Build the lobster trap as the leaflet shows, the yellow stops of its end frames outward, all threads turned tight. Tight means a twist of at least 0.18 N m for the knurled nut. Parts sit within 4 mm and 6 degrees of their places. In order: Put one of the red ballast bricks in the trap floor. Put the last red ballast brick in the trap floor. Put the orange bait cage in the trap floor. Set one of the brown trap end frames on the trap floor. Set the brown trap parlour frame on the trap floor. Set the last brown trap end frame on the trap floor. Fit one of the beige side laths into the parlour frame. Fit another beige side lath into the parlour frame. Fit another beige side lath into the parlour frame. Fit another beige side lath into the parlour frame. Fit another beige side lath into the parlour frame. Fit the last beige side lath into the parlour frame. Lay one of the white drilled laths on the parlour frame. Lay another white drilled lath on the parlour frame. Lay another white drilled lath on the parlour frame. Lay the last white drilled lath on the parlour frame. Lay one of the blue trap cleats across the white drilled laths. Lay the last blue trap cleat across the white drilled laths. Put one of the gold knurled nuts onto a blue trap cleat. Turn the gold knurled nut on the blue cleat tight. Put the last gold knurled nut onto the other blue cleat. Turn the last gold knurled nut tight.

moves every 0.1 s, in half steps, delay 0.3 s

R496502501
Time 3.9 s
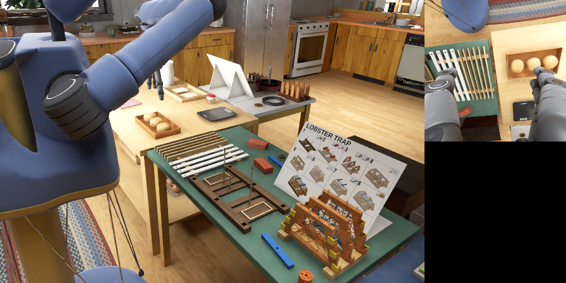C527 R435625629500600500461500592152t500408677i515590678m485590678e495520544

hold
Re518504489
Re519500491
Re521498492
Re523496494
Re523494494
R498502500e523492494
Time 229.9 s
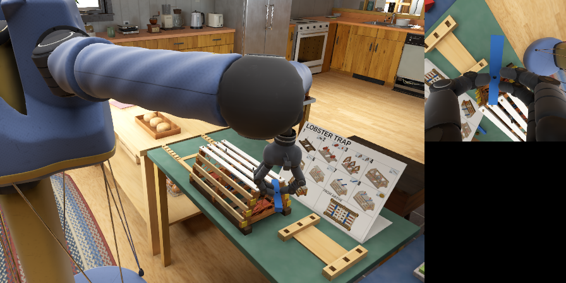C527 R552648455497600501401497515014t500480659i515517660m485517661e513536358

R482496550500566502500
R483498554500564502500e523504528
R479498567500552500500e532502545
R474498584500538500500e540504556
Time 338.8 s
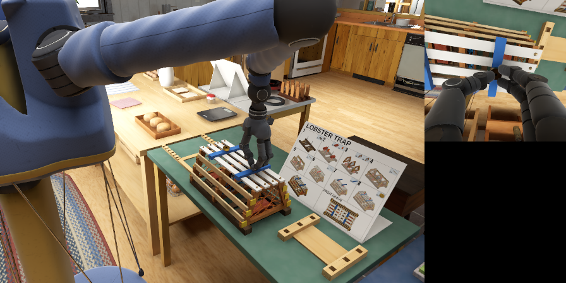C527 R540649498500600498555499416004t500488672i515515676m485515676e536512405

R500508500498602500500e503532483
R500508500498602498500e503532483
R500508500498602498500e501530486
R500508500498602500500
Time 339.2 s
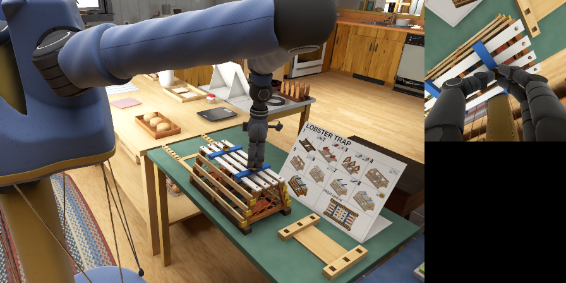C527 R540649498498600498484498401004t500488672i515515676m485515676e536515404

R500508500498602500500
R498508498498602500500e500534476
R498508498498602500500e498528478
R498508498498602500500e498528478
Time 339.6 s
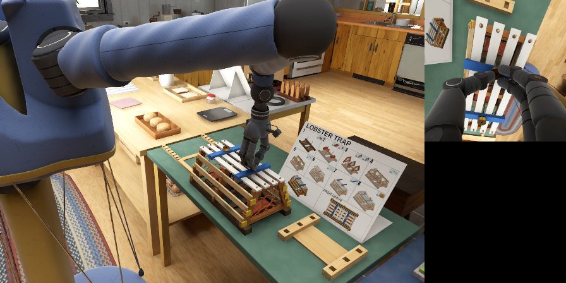C527 R540649498497600499423497437004t500488672i515515676m485515676e536519402

R498508498498600500500e497518482
R498508498498600500500e497514482
R496508499498600500500e496520480
R496508501500602500500e496526480
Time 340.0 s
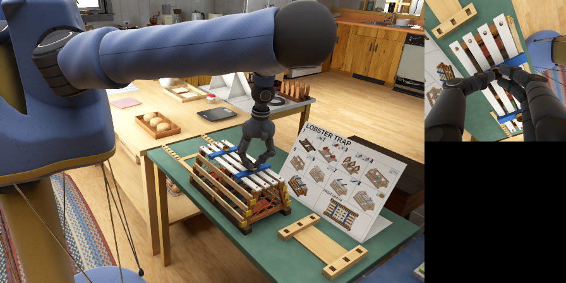C527 R541649498497600501400497495004t500489672i515515676m485515676e536522399

R496508501500600500500e496528480
R496508501500600502500e496528480
R496508501498598502500
R496508501498598500500
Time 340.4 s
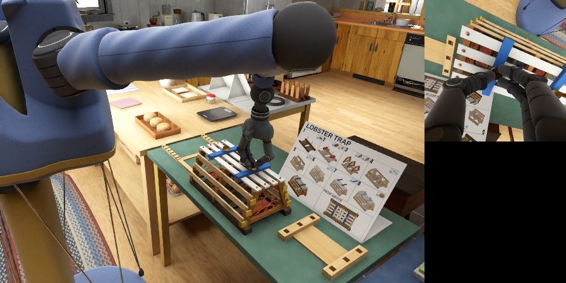C527 R540649497498600502428497569004t500489672i515515676m485515676e535523397

R494508501500598500500e498530480
R494508501500600500500e499524482
R494508501500600500500e498522490
R494508501500600500500e498526488
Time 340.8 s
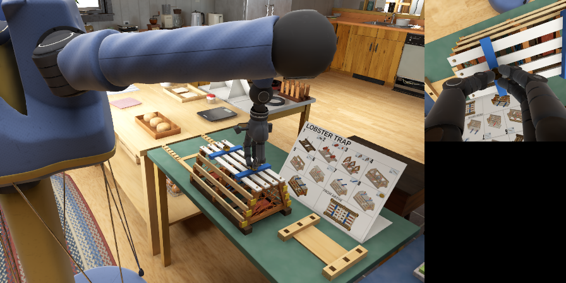C527 R540649497499600502489497599004t500488672i515515676m485515676e535525396

R496508503500600502500e500530486
R496508503500594502500e500526490
R498510500500562500500
hold
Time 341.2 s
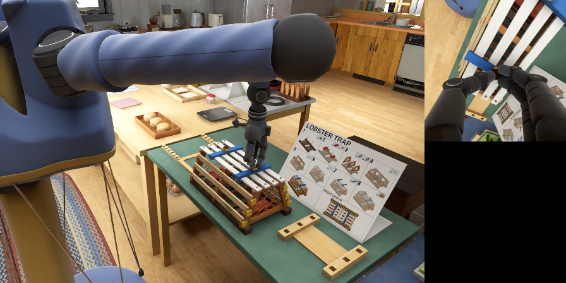C527 R540649497501600502555498583004t500489672i515514676m485516677e535527395

hold
hold
Rt500509496i500493496m500487495
R500508498t500498500i500503499m500496498
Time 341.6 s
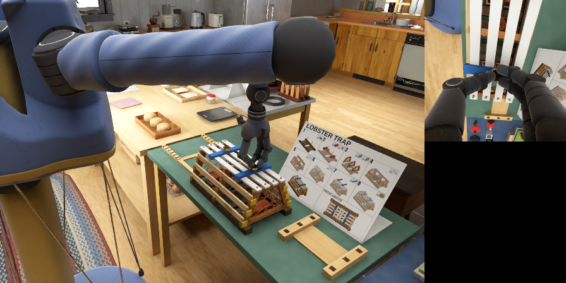C527 R539649498501600502580498561003t500489672i515512676m485518677e536528396

Rt500486504i500513502m500507501
Rt500481505i500517502m500511501
Rt500479506i500515502m500512502
R496506499t500480506i500507501m500506501
Rt500494502
Rt500501500
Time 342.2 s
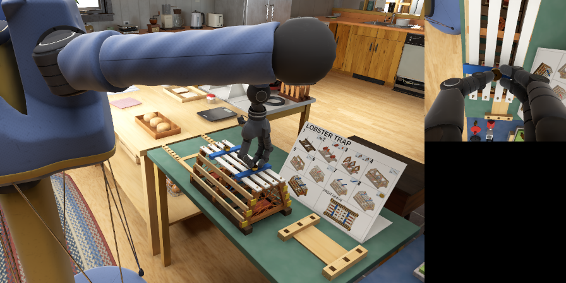C527 R540649498501600502580498560016t500484672i515522677m485523677e536528396

Rt500504499
R496498503
hold
R496496501
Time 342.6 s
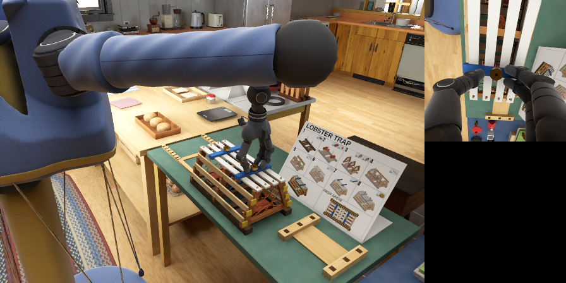C527 R540650497501600502581498559039t500467677i515529678m485529678e536529395

R496496501
hold
hold
R496484503t500496500i500505500m500504500
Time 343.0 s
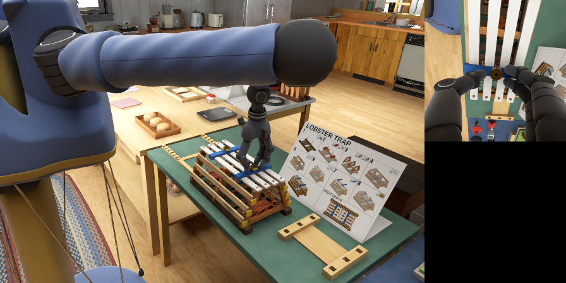C527 R540649497501600502581498559037t500469677i515529678m485529678e536529395

R496466503t500487500i500513500m500513500e492488487
R496446503t500482500i500519500m500518500e486456490
R496430503e482444491
R496418503i500508500m500508500e481454483
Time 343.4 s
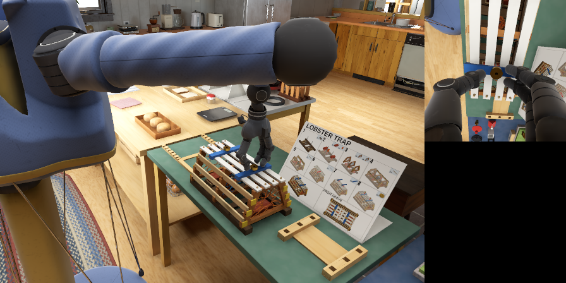C527 R540647497501600502581498559042t500467677i515531678m485531678e536528395

R496416503e480460481
R498426502e478446490
R498438502e479448494
R497462505
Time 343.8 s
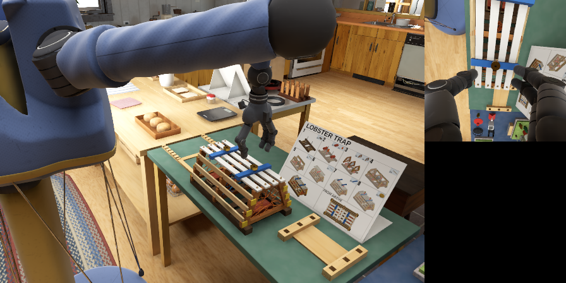C527 R540632497502600502581497559073t500451677i515547678m485547678e532516394

hold
hold
hold
hold
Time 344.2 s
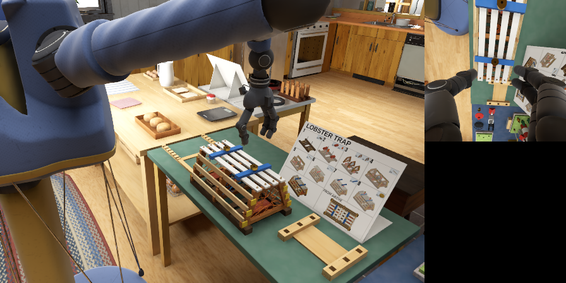C527 R540621497501600502581498559074t500451677i515548678m485547678e529504394

hold
hold
hold
hold
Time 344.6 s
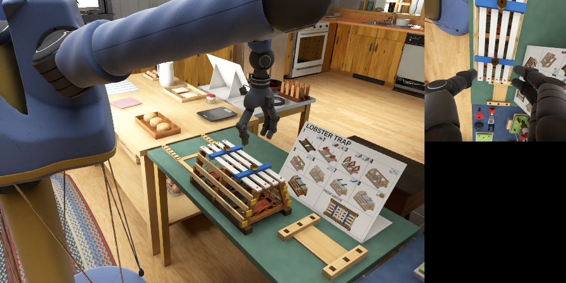C527 R540622497501600502581498559074t500451677i515548678m485547678e529504394

hold
hold
hold
hold
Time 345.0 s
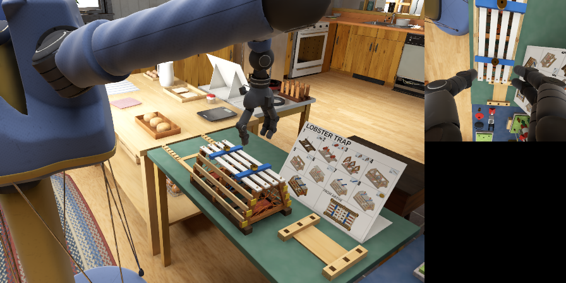C527 R540622497501600502581498559074t500451677i515548678m485547678e529504394

hold
hold
hold
hold
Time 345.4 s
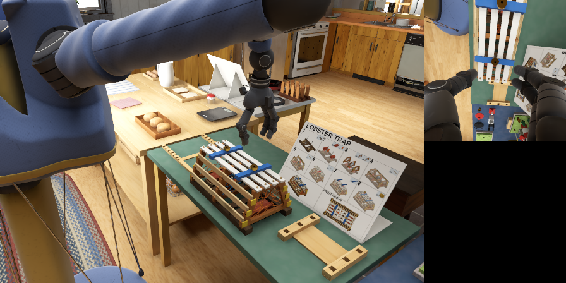C527 R540622497501600502581498559074t500451677i515548678m485547678e529504394

done
